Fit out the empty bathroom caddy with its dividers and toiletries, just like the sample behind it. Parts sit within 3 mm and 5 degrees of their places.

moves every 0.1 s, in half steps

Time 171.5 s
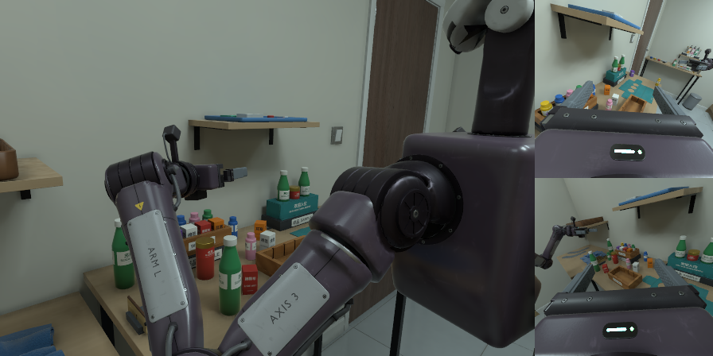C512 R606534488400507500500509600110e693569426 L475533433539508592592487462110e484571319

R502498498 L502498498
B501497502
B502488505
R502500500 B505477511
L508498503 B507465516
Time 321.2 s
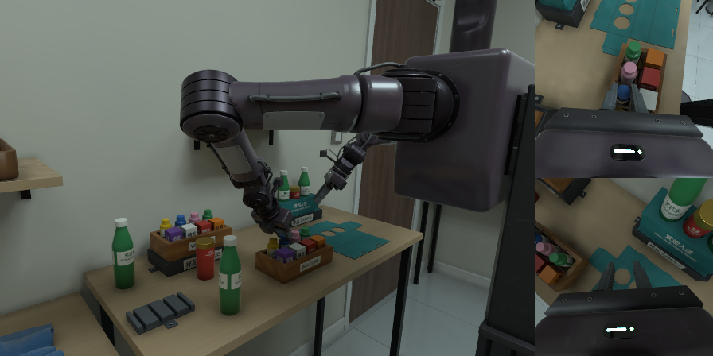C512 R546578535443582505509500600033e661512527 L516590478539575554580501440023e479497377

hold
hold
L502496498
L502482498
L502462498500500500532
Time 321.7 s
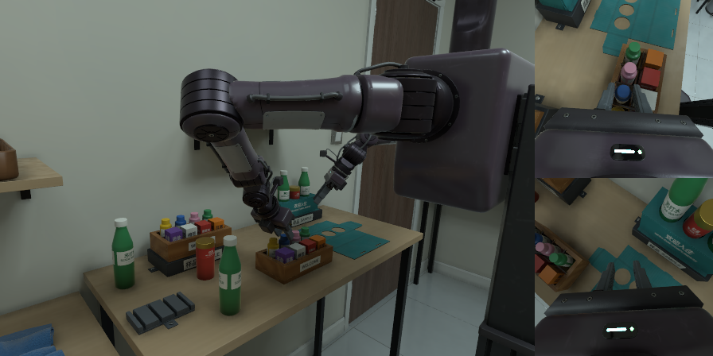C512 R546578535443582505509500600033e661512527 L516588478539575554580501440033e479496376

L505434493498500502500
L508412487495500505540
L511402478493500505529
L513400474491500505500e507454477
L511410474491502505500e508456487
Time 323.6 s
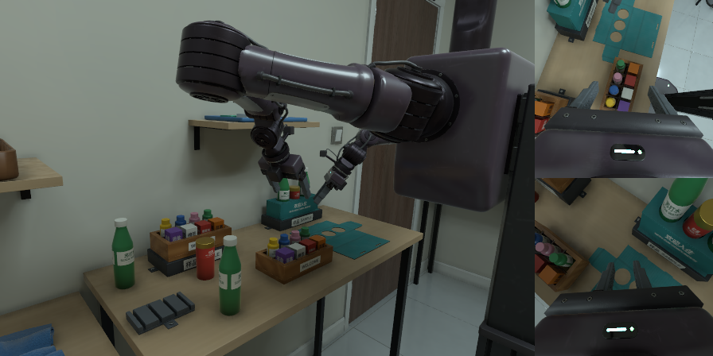C512 R546578535443582505509500600033e661512527 L519554470534582546581500441090e481482366

L475504477498484502460
L464524468498478502500
L455544461496474502470
L450558458496470502500
L455566461496472502500
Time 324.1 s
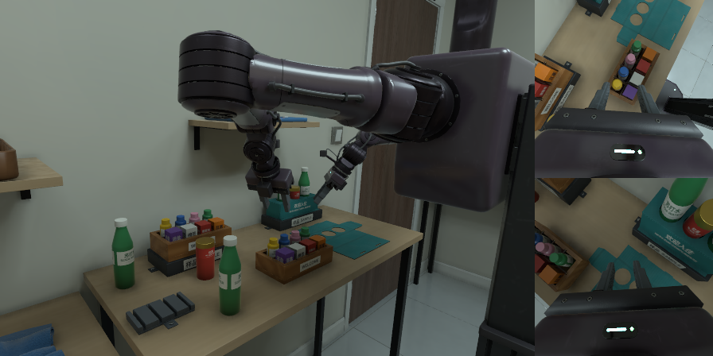C512 R546578534443582505509500600033e661512527 L507565461521584550592500461047e484488355

L464568468496476501500
L477562481498486500500
L491550491
L500530498e494498515
L502516500
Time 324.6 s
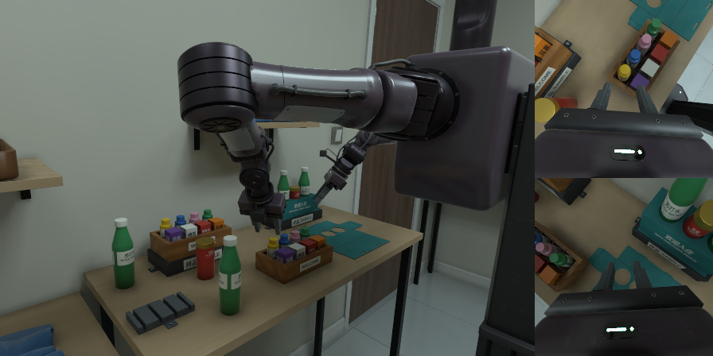C512 R546578535443582505509500600033e661511527 L503578458517585551595500469046e485491353

hold
L504502498
hold
hold
L508506513
L511516527
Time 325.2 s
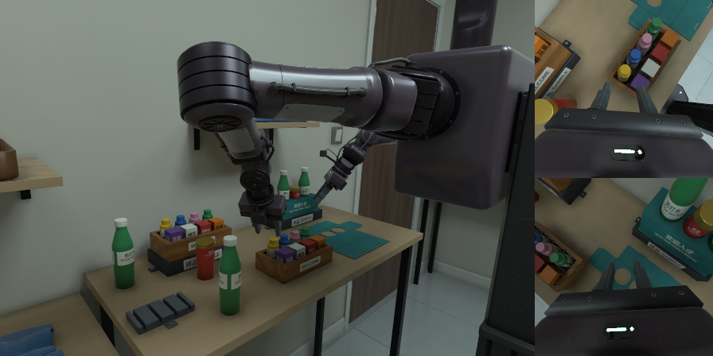C512 R546578534443582505509500600033e661511527 L503580459517585551595500469046e484491355

L515526538
L518530544
L517530540500498500500
L514526530500498502474
L510520517
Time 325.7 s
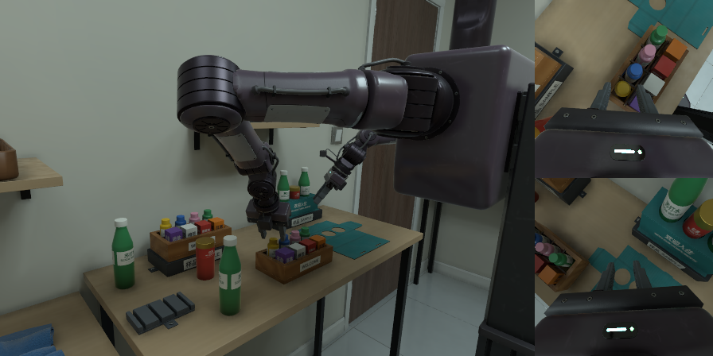C512 R546578535443582505509500600033e661511527 L507588470516585550595500470046e480493370

L505514505
L502506500
hold
hold
L500496498
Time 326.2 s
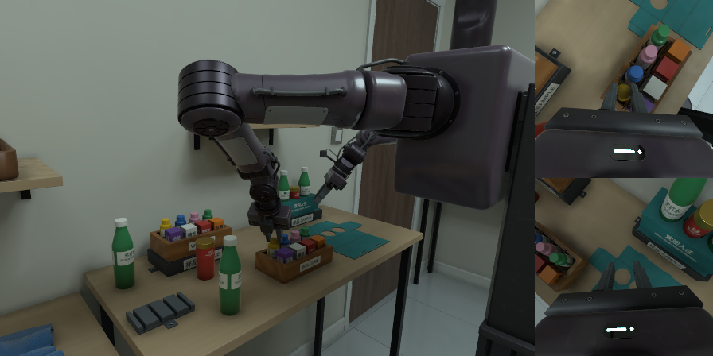C512 R546578535443582505509500600033e661511527 L508590471516585551595500470023e479494372

L500494498
hold
L499498494
L499500494
L501502496
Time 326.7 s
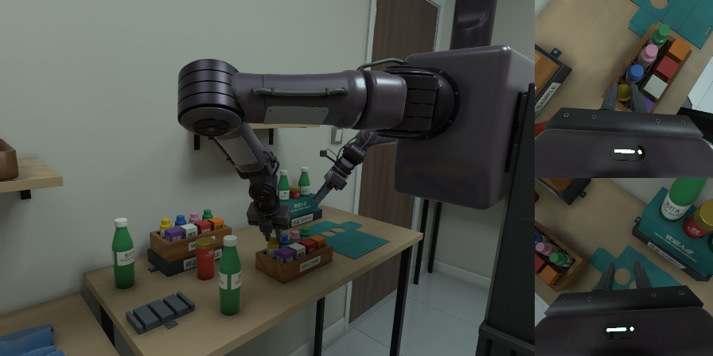C512 R546578534443582505509500600033e661511527 L507589470516585551595500470023e479494371

L502502498
hold
hold
L502500500500500500510
hold
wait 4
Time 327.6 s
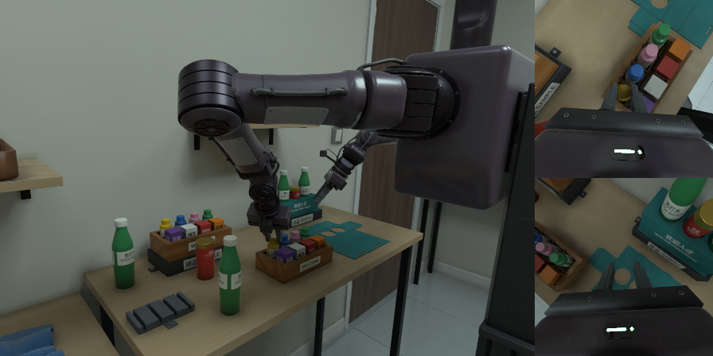C512 R546578535443582505509500600033e661511527 L507590471516585550595500470023e479494371

hold
hold
L500490498
L500474498
Re496502502 L510458503500496500500e500480500
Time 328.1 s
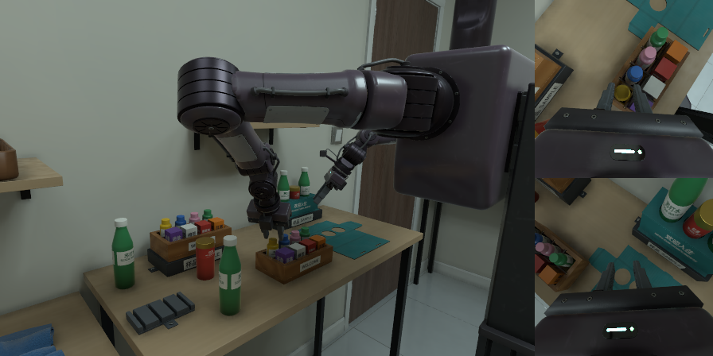C512 R546578535443582505509500600033e661511527 L508586471516585551596500470033e480493370

L530448510502492500500e499478510
L551448520502486500513
L572454529502478500500
L583464534502476500500
L581474536502476500500
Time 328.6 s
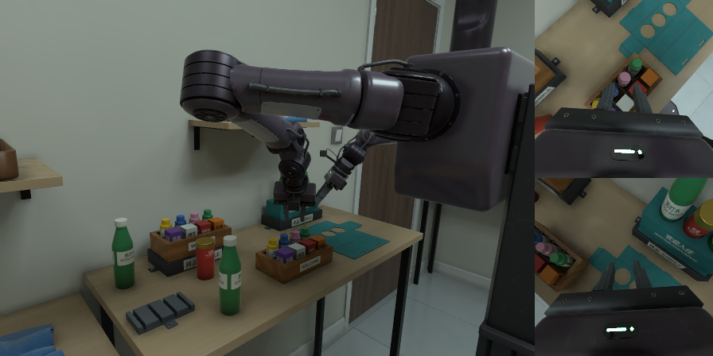C512 R547578535443582505509500600033e661511527 L524575478507584554599500487039e479489380

L564492528502480500500
L540514515500488500500e506504564
L519524504500494500500e504512534
L506522499e502514514
L499514496e501508504
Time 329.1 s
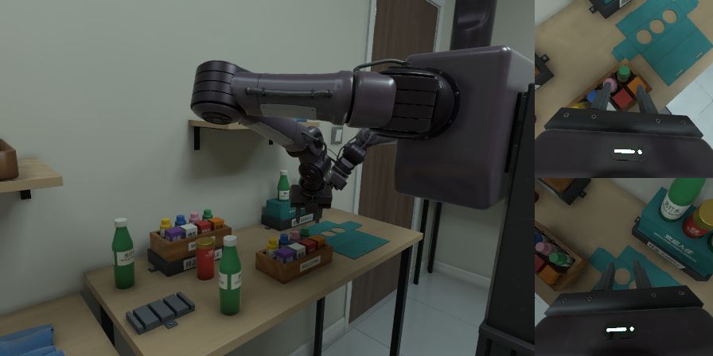C512 R547578535443582505509500600033e661511527 L532578481502584555600500496046e480491395

Le500502500
hold
hold
L502500498
L501504506
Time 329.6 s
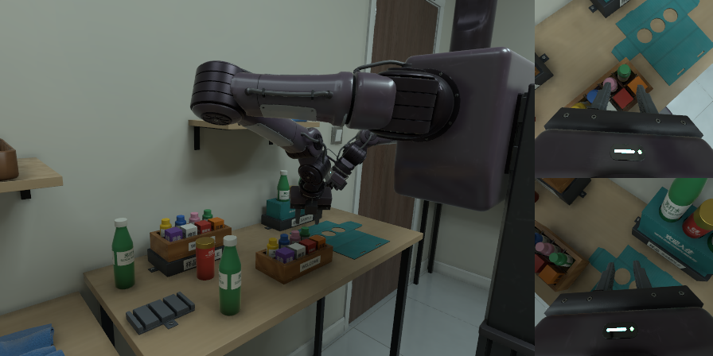C512 R547578535443582505509500600033e661511527 L532579482502584555600500496046e480491394

L503512520
L503520536
L504528546
L504532546
L503530538
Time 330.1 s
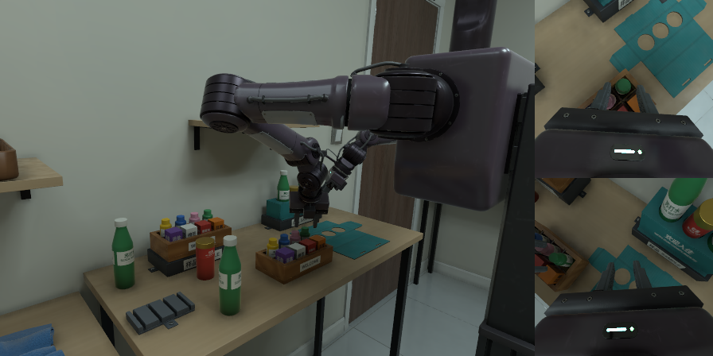C512 R547578535443582505509500600033e661511527 L533586493502584555600500496046e482495404

L501524524502500500474
L501518510
L500510502
hold
hold
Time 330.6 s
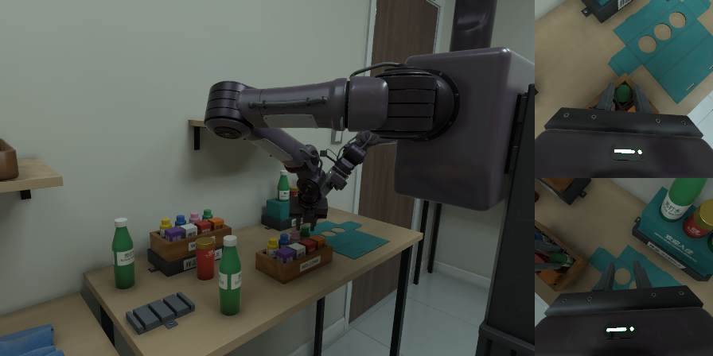C512 R547578535443582505509500600033e661511527 L533590496502583555600500496026e483498408

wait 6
L499498496
hold
hold
hold
L500496498
L500494498
L501494496
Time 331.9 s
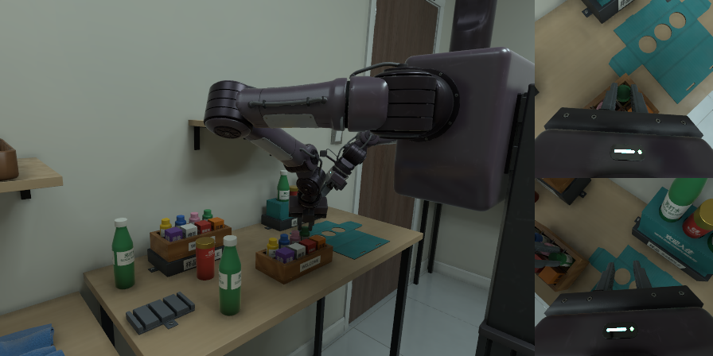C512 R547578535443582505509500600033e661511527 L533589495502583555600500496023e483498407

L505498495
hold
L502504498
hold
hold
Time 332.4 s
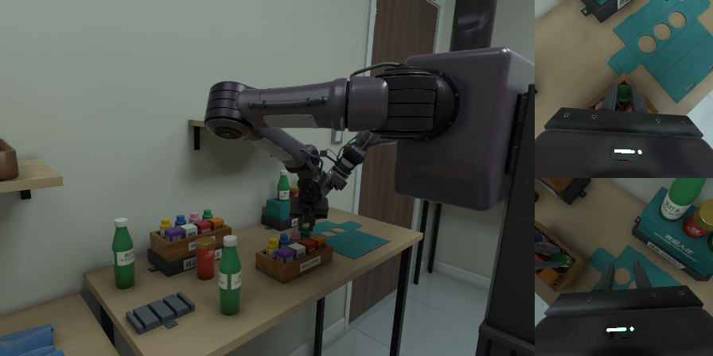C512 R547578535443582505509500600033e661511527 L533590495502583555600500496023e483498408

hold
L499498496500500500510
hold
hold
hold
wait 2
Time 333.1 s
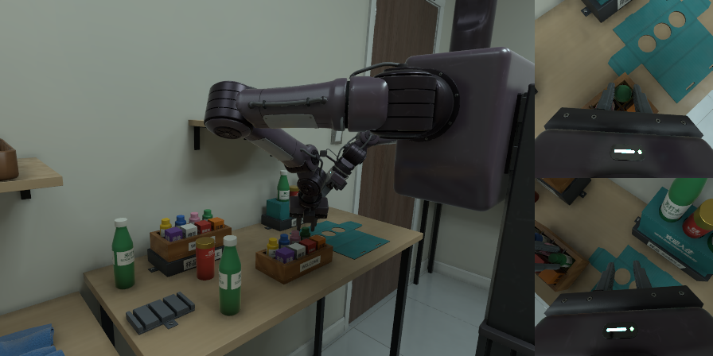C512 R547578535443582505509500600033e661511527 L533590495502583555600500496033e483498408

L502490498
L502474498
L497450490500502500527e495468489
L491428479500508500500e490456467
L483414464502514500540e484452439
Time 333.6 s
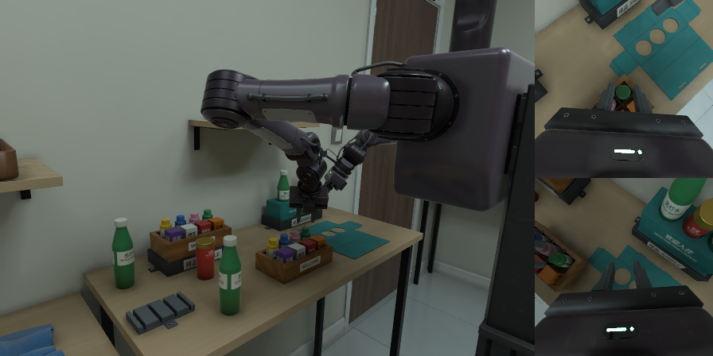C512 R547578535443582505509501600033e661511527 L532580493504583555600500493033e482492404

L475414447502520498540e485452413
L472418435502524498540e488462391
L469424427502528500530
L469436429502528500500
L472450437502524500500
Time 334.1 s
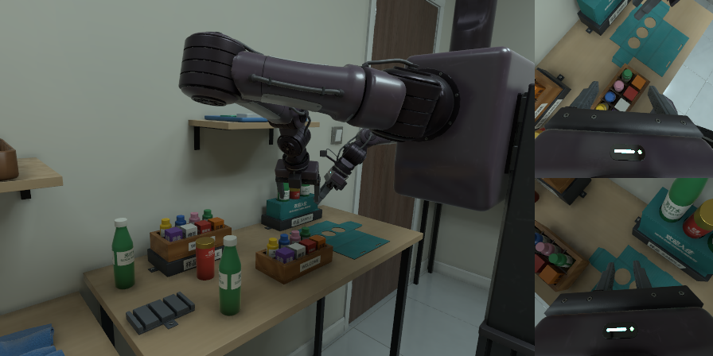C512 R547578534443582505509500600033e661511527 L524558477517582555596500471090e480483374

L480470452500518500500
L489490473500512500500
L497502490
L500502498
hold
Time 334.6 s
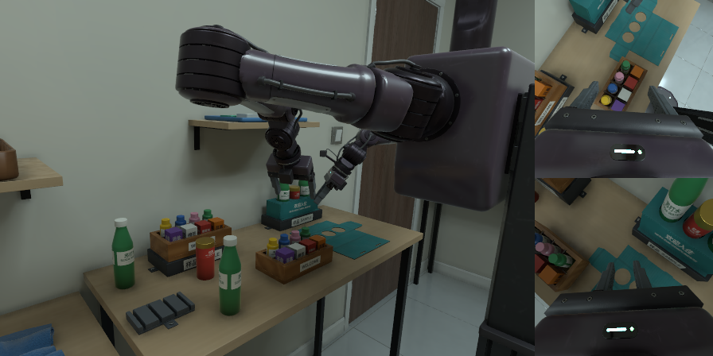C512 R546578535443582505509500600033e661511527 L521555470522582553592500462090e482484363

hold
hold
hold
hold
hold
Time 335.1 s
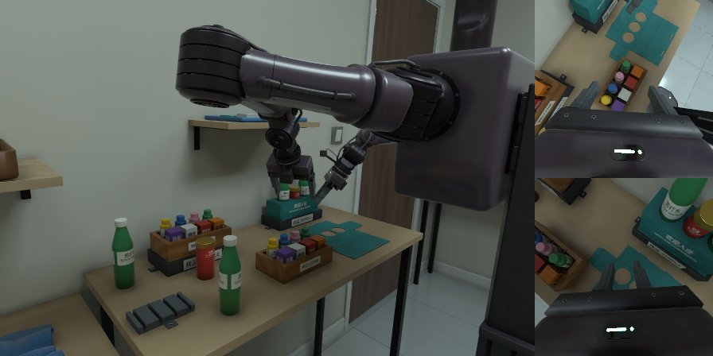C512 R546578534443582505509500600033e661511527 L521555470522582553592500462090e482484363

hold
hold
hold
hold
hold
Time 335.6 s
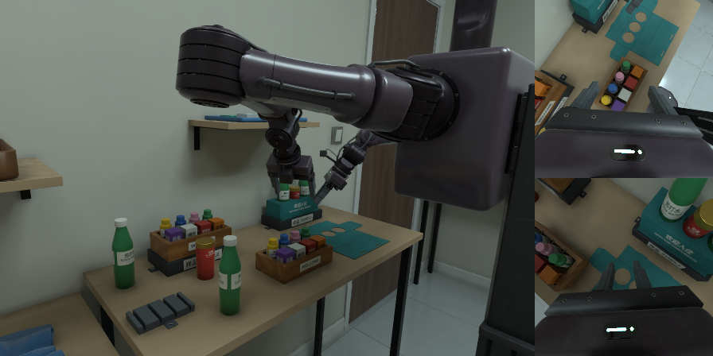C512 R546578535443582505509500600033e661511527 L521555470522582553592500462090e482484363

done
